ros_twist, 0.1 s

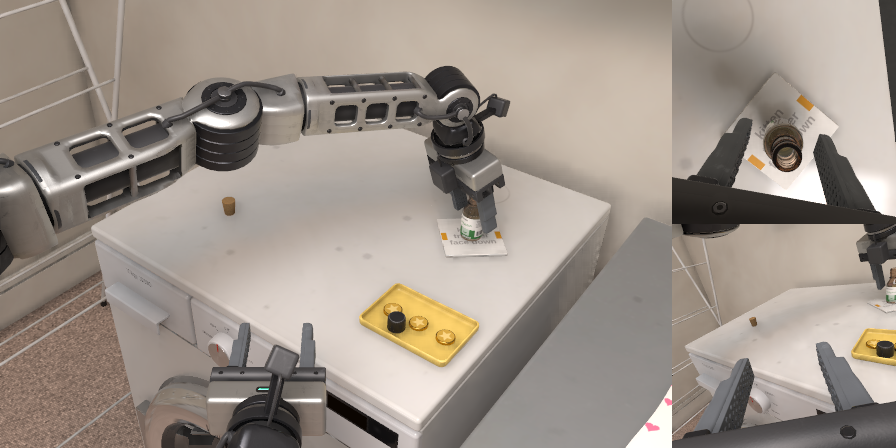R 348 201 97, 12 99 -9, 99 -12 0, 56. L 643 472 49, 29 12 -95, 39 -92 0, 56. Camera 349 -382 667, 9 80 -59, 99 -11 0

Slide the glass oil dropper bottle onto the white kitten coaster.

right_twist: {linear: {x: 0.000, y: 0.000, z: 0.000}, angular: {x: 0.00, y: 0.00, z: 0.00}}
right_gripper: {position: 0.056}
left_twist: {linear: {x: -0.001, y: 0.000, z: 0.007}, angular: {x: 0.00, y: 0.00, z: 0.00}}
left_gripper: {position: 0.056}
